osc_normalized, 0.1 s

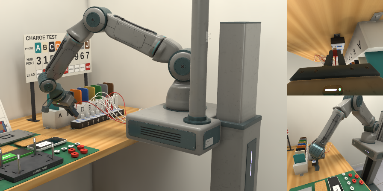R 618 50 76, 3 -67 -75, 100 4 0, 15. Base. Camera -658 1197 503, 59 -78 -20, -79 -61 0

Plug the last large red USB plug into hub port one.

[0.020, -0.031, -0.013, -0.010, 0.001, 0.000, 1.00, 0.000, 0.000, 0.000]
